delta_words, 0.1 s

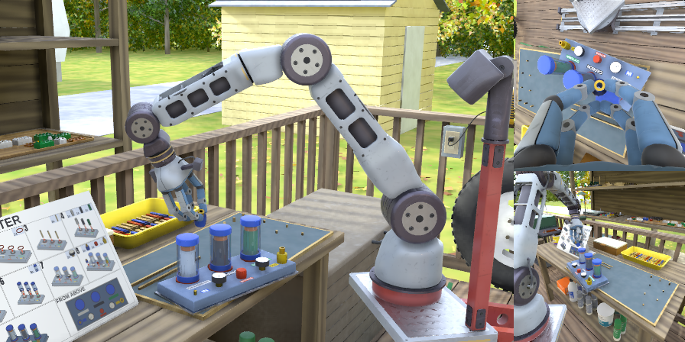R -142 452 1397, 42 89 19, -31 34 -89, 9, tips 18 -12 146, 18 13 147, -18 6 145, -18 -4 145. Base. Camera 670, 0 24 97, 100 -1 0

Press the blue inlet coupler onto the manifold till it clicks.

R right 1 near 17 tipnear 2 ccw 18 tipright 3 close 9t500511496i502479490m500484492r500516491 B500500500
